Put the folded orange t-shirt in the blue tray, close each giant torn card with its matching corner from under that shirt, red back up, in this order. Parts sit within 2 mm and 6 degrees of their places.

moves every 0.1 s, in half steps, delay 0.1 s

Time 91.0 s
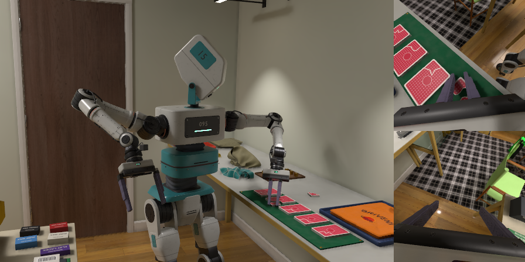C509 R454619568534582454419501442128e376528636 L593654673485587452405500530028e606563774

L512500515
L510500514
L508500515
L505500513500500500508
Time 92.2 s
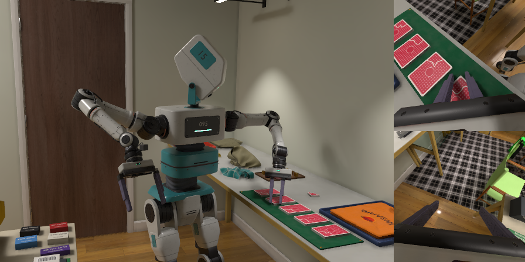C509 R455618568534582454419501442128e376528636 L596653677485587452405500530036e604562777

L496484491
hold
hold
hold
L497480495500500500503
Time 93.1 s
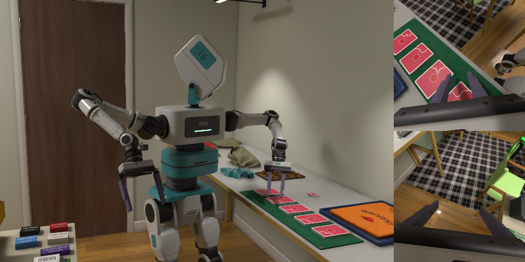C509 R455619568534582454419501442128e376528636 L593638675486587452405500530070e601560780

L471406522500500500540
L475428523500500500530
L482450517
L491474506
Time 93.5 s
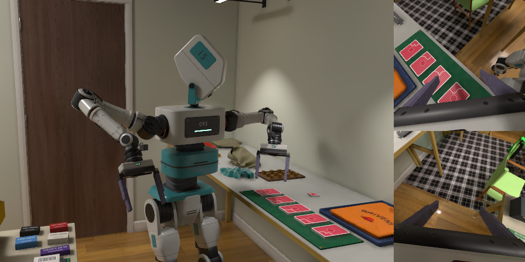C509 R454619568534582454419501442128e376528636 L587620679486587452404501529128e596558787

hold
hold
hold
hold
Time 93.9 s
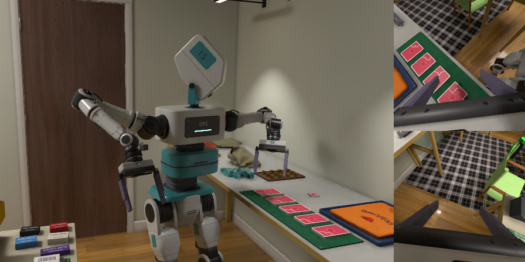C509 R455619568534582454419501442128e376528636 L587618679485587452404500530128e596558787

hold
hold
hold
hold
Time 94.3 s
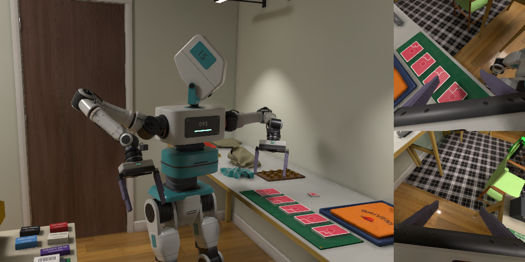C509 R455619568534582454419501442128e376528636 L587618679485587452404500530128e596558787

hold
hold
hold
hold
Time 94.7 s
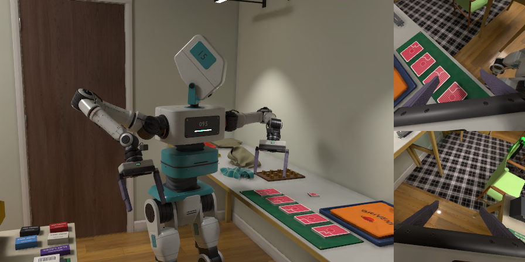C509 R454619568534582454419501442128e376528636 L587618679485587452404500530128e596558787

done
